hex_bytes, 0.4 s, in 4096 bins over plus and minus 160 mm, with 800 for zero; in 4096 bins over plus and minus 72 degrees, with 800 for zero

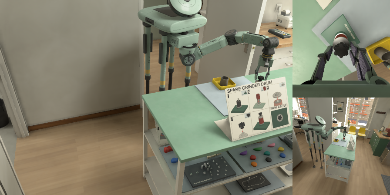R 779 851 1528, 0 100 0, -95 0 32, 51. Base. Camera 1891, 0 55 83, 100 0 0

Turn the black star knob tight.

8028038078008007FBC63800800800
